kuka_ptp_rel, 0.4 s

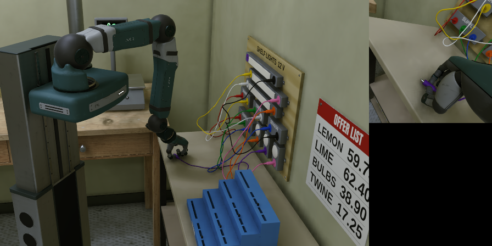R joints -65 78 111 -47 12, 223 407 -3, -10 7 -99, 56 83 0, 0, tips 18 34 106, 19 55 107, 6 43 71. Torso joints 901. Base. Camera 879 -1002 854, -37 83 -41, 91 41 2

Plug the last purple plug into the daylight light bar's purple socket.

GRIP(0.3)
SET_thumb({thumb_x 0.6, thumb_y 0.9, thumb_z 0.3})
SET_index({index_x 0.1, index_y -1.1, index_z -0.3})
SET_middle({middle_x 0.1, middle_y 0.1, middle_z -2.8})
